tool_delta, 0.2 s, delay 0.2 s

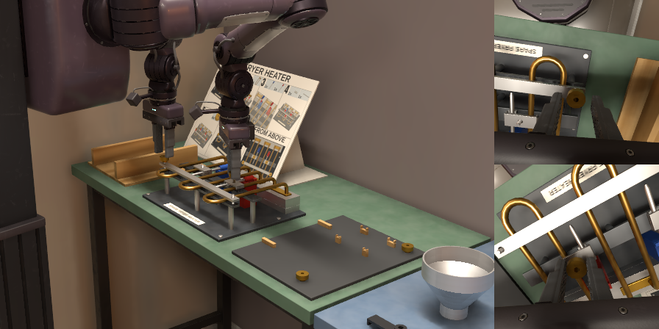R -28 591 1649, 0 100 0, -24 0 97, 24. L -201 583 1779, -1 100 0, -65 0 76, 36. Base. Camera 702, 0 33 94, 100 0 0

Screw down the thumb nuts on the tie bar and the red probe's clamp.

R500500508500500500476 L500500515500500500500 B500500500
